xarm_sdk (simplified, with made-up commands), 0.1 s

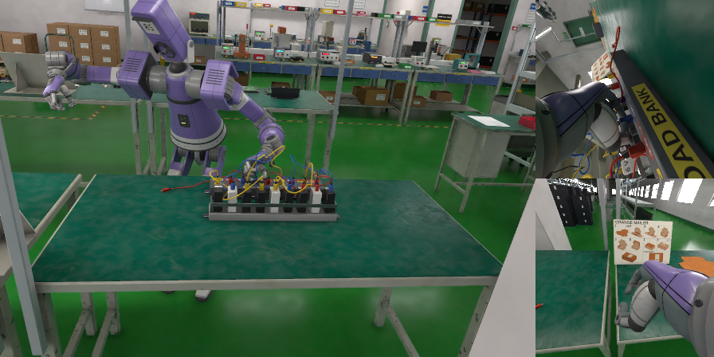R 417 -300 264, -1 49 -87, 100 -2 -1, 9, tips 18 30 106, 18 64 108, 7 43 74, -10 40 66. L 319 430 60, 83 41 -37, -44 90 0, 2, tips 18 -34 107, 19 -58 109, 6 -44 74, -10 -40 66. Base. Camera 1674 766 692, -89 -19 -40, -24 97 7
right.set_servo_cartesian([416.8, -300.1, 264.2, -179.0, -29.2, 88.6])
right.set_gripper_position(78)
right.move_thumb(18.0, 29.8, 106.3)
right.move_index(17.8, 64.0, 107.9)
right.move_middle(6.7, 43.3, 73.6)
right.move_ring(-10.0, 40.3, 66.1)
left.set_servo_cartesian([319.2, 429.5, 59.9, 179.9, 68.0, -154.0])
left.set_gripper_position(20)
left.move_thumb(17.5, -33.8, 107.1)
left.move_index(18.6, -58.0, 108.9)
left.move_middle(6.4, -43.9, 74.1)
left.move_ring(-10.3, -39.9, 65.7)
base.move(0.0, 0.0, 0.0)

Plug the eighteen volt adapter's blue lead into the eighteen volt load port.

right.set_servo_cartesian([416.9, -300.0, 264.2, -179.0, -29.2, 88.6])
right.move_thumb(18.0, 30.0, 106.3)
right.move_index(17.7, 63.7, 107.8)
right.move_middle(6.7, 43.7, 73.2)
right.move_ring(-10.0, 40.5, 65.4)
left.set_servo_cartesian([319.3, 430.2, 59.7, 179.8, 68.0, -154.1])
left.set_gripper_position(4)
left.move_thumb(19.0, -46.7, 99.0)
left.move_index(21.1, -44.1, 99.7)
left.move_middle(6.4, -43.9, 71.6)
left.move_ring(-10.3, -40.4, 63.2)
base.move(0.0, 0.1, 0.0)
